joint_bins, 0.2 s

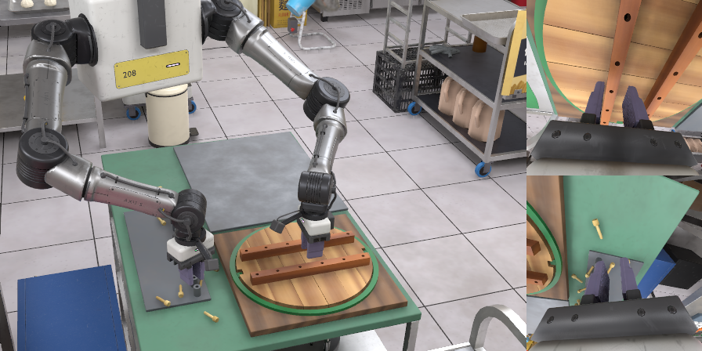R joints 71 27 -97 82 75 -72 48, 553 -131 974, 0 0 -100, 19 -98 0, 20. L joints 60 28 -79 73 65 -78 -60, 586 179 953, 0 0 -100, -96 26 0, 30. Torso joints 595. Base. Camera 1705 -666 1982, -73 46 -51, 52 85 1

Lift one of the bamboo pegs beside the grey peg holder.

118 109 120 100 126 142 121 54 128 128 128 129 128 128 128 82 127 128 128 128
